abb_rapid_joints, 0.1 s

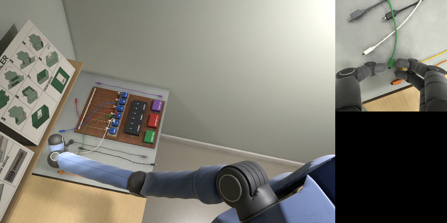R joints 25 25 33 58 61 -96 142, 618 -866 22, 0 0 -100, -45 89 1, 19, tips 0 -22 158, 15 20 160, -15 20 160. Torso joints 934. Base. Camera 505 -137 1557, -32 -45 -83, -90 42 12
MoveAbsJ [25.1,25.1,33.4,58.2,60.5,-95.7,142.3], vmax, fine, tool0;
g_MoveTo 19.5;
Set_thumb [0.0,-21.9,158.4];
Set_index [15.2,20.1,160.4];
Set_middle [-15.2,19.9,159.9];
Set_torso [933.7];
Set_base [0.0,0.0,0.0];

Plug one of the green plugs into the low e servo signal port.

MoveAbsJ [25.0,25.1,33.5,58.3,60.5,-95.7,142.2], vmax, fine, tool0;
Set_index [15.2,20.2,160.3];
Set_middle [-15.2,19.7,160.2];
Set_base [-0.1,0.0,0.0];
